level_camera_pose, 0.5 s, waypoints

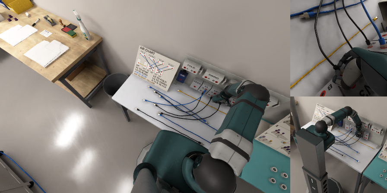R 623 942 406, 65 75 -11, -66 64 39, 3, tips 16 33 107, 19 58 107, 6 45 63. Base. Camera 1846, 0 90 44, 100 0 0
R656736351565575489434564539003t500500500i500500500m500500500 B500500500

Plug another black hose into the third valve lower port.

R657735355566575490434564539000t500515492i502486491m500499500
